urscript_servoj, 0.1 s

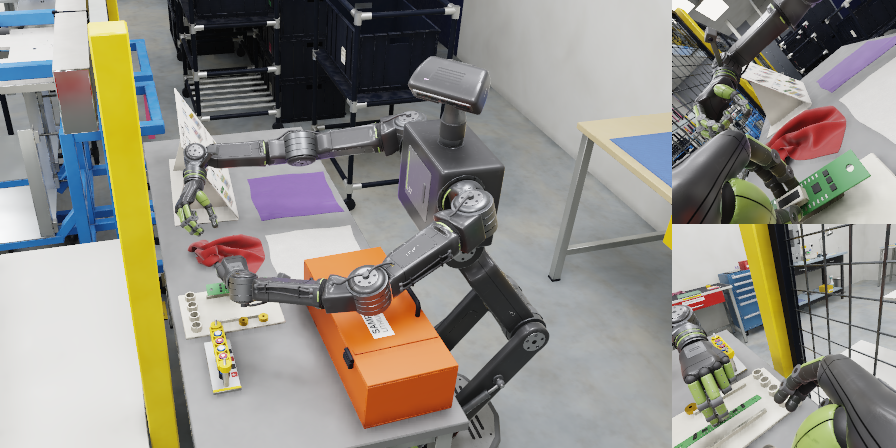R joints 76 16 -40 18 105 -84 -31, 637 -137 142, -39 64 -66, 79 60 12, 40, tips 15 19 125, 24 74 125, 7 74 125, -10 40 66, -22 39 59. L joints 72 24 -82 55 140 -56 -83, 580 15 58, 3 -45 -89, -3 89 -45, 10, tips 15 -34 124, 24 -59 126, 6 -59 125, -10 -41 57, -22 -41 52. Torso joints 419. Base. Camera 758 1541 1257, -23 -80 -55, -97 25 3
servoj([1.3256, 0.2854, -0.7032, 0.3189, 1.8382, -1.4673, -0.5434]) # right
rq_move(149) # right
set_thumb([0.015, 0.019, 0.125]) # right
set_index([0.024, 0.074, 0.125]) # right
set_middle([0.007, 0.074, 0.125]) # right
set_ring([-0.010, 0.040, 0.066]) # right
set_little([-0.022, 0.039, 0.059]) # right
servoj([1.2604, 0.4140, -1.4322, 0.9568, 2.4467, -0.9764, -1.4528]) # left
rq_move(229) # left
set_thumb([0.015, -0.034, 0.124]) # left
set_index([0.024, -0.059, 0.126]) # left
set_middle([0.006, -0.059, 0.125]) # left
set_ring([-0.010, -0.041, 0.057]) # left
set_little([-0.022, -0.041, 0.052]) # left
set_torso([0.419])
set_base([0.000, 0.000, 0.0000])

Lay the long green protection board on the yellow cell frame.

servoj([1.3251, 0.2859, -0.7033, 0.3206, 1.8381, -1.4669, -0.5426]) # right
rq_move(148) # right
set_middle([0.007, 0.074, 0.126]) # right
set_ring([-0.010, 0.040, 0.065]) # right
set_little([-0.021, 0.039, 0.059]) # right
servoj([1.3092, 0.4735, -1.4412, 1.0496, 2.4171, -0.9404, -1.3410]) # left
rq_move(255) # left
set_thumb([0.016, -0.044, 0.121]) # left
set_index([0.023, -0.055, 0.124]) # left
set_middle([0.006, -0.054, 0.124]) # left
set_ring([-0.011, -0.042, 0.056]) # left
set_little([-0.021, -0.041, 0.052]) # left
set_base([0.000, 0.000, 0.0001])
